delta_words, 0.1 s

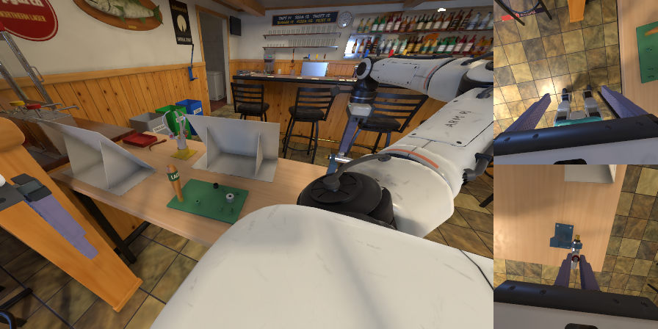R 368 300 555, 0 100 -1, 38 1 93, 19. L -262 237 64, 0 100 0, 41 0 91, 128. Base. Head -66 34. Camera 1393, 0 57 82, 100 0 0

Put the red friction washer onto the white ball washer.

R down 5 close 5 B500500500 E500500
